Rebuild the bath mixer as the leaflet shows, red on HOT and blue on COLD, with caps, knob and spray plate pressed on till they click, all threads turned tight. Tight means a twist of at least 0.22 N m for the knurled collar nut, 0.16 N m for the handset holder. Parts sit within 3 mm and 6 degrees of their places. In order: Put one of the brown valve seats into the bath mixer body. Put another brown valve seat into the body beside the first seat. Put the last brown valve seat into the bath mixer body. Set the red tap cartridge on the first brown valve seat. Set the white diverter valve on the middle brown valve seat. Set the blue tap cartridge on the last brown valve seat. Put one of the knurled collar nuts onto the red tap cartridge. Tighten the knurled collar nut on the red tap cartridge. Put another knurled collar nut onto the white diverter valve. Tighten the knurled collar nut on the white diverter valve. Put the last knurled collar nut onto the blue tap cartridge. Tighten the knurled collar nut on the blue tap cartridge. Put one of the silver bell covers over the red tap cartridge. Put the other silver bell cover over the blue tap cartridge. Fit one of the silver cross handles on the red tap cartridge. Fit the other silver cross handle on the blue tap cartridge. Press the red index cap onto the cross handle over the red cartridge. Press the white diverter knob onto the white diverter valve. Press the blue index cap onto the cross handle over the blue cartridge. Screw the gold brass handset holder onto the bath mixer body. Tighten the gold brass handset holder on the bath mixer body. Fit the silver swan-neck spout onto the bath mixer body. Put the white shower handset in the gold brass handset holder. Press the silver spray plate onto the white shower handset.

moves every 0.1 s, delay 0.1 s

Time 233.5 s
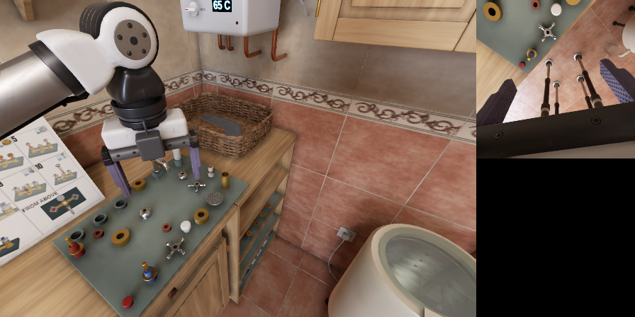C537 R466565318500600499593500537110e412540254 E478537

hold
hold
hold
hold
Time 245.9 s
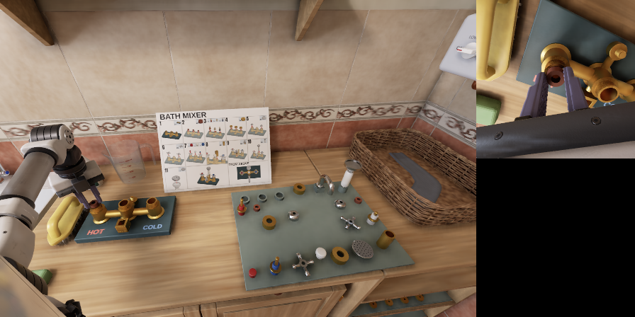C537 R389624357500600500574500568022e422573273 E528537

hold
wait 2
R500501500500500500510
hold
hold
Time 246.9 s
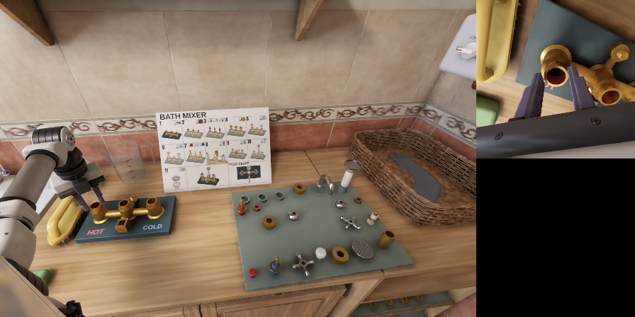C537 R389625357500600500574500568032e422573273 E528537

hold
R505490500
R513480501500501500508
R530479503500502500500
R547485505500504500500
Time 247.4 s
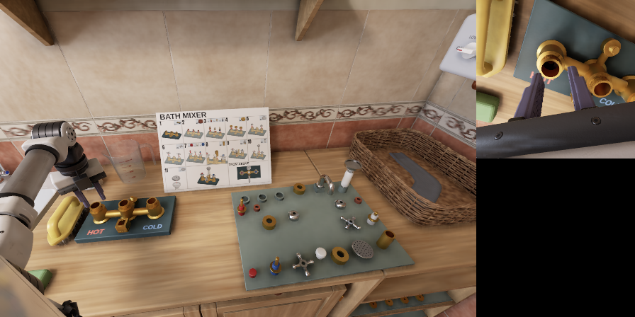C537 R394619357500600500574500567034e422570272 E528537

R558492506500505500500
R560495506500505500500
R560497505500504500500
R560497506500504499500
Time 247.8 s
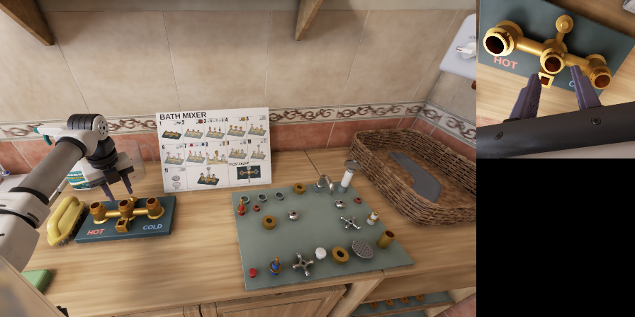C537 R420616360499600500579501561040e421569270 E528537

R560497506500505499500e502502507
R560496506500505499500
R560497506500505500500
R561497506500505500500
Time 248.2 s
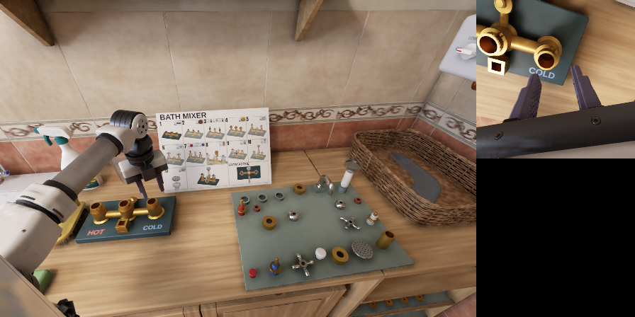C537 R441616362499600500582500557040e423569274 E528537

R561497506500505499500
R560497506500505499500
R559498505500505499500
R560499505500505500500
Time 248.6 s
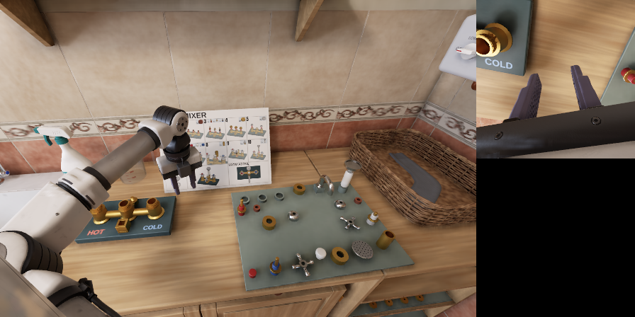C537 R465614364500600501586500551040e427568283 E528537

R560501506500504500500
R560503506500504500500
R559507506500505499500
R559510505500505499500
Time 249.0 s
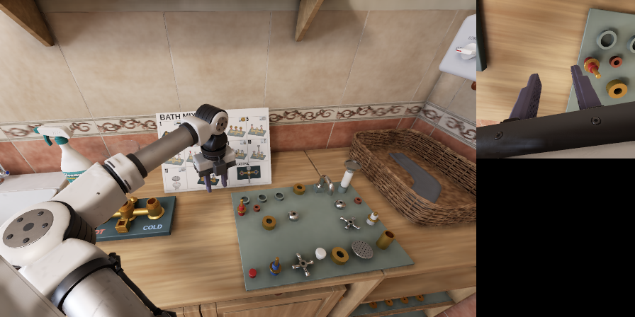C537 R489616366499600501589500545040e434567295 E528537

R556515505500505499500
R551520504500504500500
R543529504500503500500
R535535503500503500500
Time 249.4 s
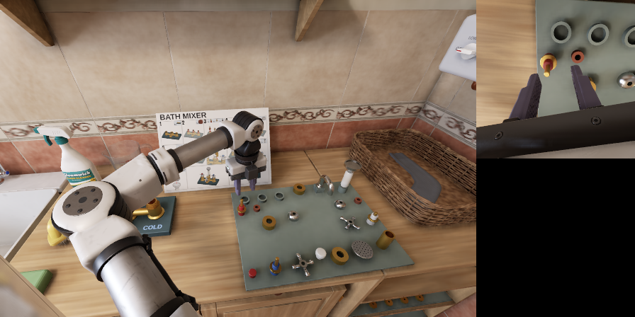C537 R511625368499600500592501540040e443570307 E528537

R522535502
R511529501
R503517501
hold
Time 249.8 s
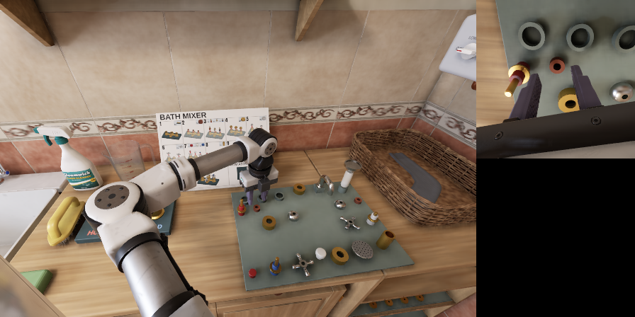C537 R516635368500600500592500539040e446575310 E528537

hold
R500500500
hold
R500505500
R501513499
R501518499
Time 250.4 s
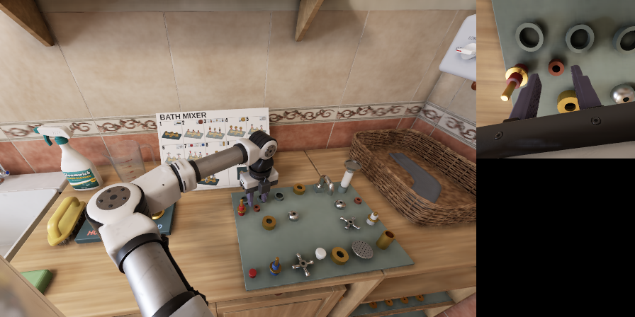C537 R515636368500600500592500539040e446577310 E528537

R501518499
R500513500
hold
hold
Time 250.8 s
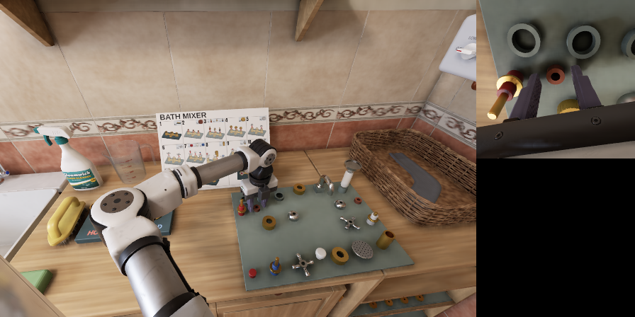C537 R516643368500600500592500539040e446579310 E528537

hold
R500500500500500500460
hold
hold
hold
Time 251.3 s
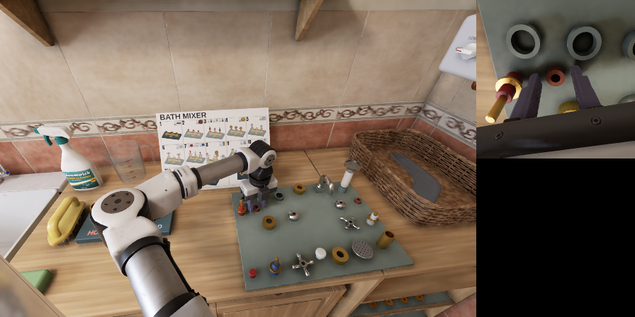C537 R516643368500600500592500539022e446579310 E528537

hold
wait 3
R500489500
R500476500
R497460500
